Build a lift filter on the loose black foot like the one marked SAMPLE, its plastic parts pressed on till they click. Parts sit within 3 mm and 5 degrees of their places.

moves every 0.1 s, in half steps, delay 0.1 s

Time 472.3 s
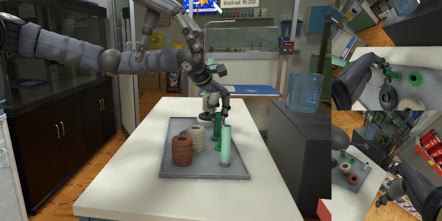C516 R500509377500600500600500491096t515488623i521606624m504606625r487607622l472604602e444485308 L541562440500600500418500443016t515470624i524440626m506438625r490460563l479460557e451520469

L500488500t501487497r500500497l500500498
L500468500e504480507
L486454506r500500497l500499498
L465450513
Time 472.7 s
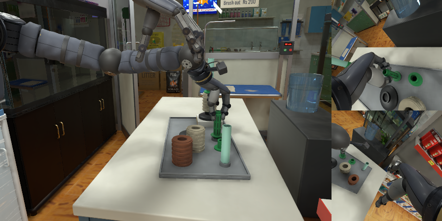C516 R500509377500600500600500491096t515488623i521606624m504606625r487607622l472604602e444485308 L540558440500600500418500443017t514470624i524440625m506438625r490460560l479460555e452517471

L444456521t502489497i498506498m500504499r500499497l500499498
L430466527t502488497i498507498l500499498
L428480525t502486496i498508498m500505498
L437494522t502485495m500506497r499499499
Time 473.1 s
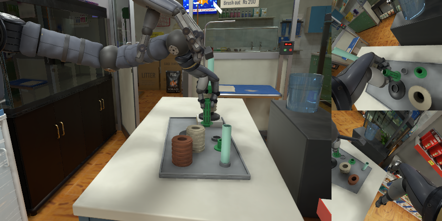C516 R500508377500600500600500491096t515488623i521606624m504606625r487607622l472604602e444485308 L530551443501600500418501443017t514470624i524439626m506438625r490459557l478459552e448517480

L455506515t502485496i499509497l500500499
L475516509r499498499
L489516503t502488497i498508497m499505498
Lt502489497i498506498m499504499
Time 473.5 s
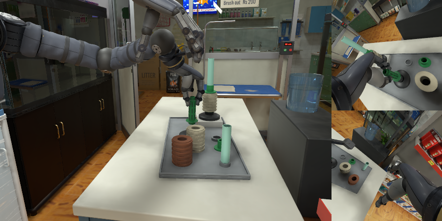C516 R500508377500600500600500491096t515488623i521606624m504606625r487607622l472604602e444485309 L520551447500600500418501443016t514470624i525440626m506438625r490458556l478458551e443519488

hold
Li499507498m500504499
hold
L500504500497500500500
